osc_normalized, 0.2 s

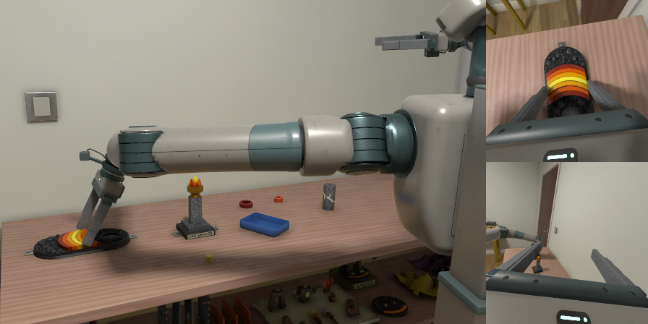R 557 -9 543, 26 96 -7, 96 -26 8, 128. L 436 847 34, -13 43 -89, 95 30 0, 103. Base. Camera -807 608 552, 96 -15 -25, -15 -99 2

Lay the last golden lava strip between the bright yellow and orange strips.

[0.000, 0.000, 0.000, 0.000, 0.000, 0.000, -1.00, 0.000, 0.000, 0.000, 0.000, 0.000, 0.000, -0.84, 0.000, 0.000, 0.000]
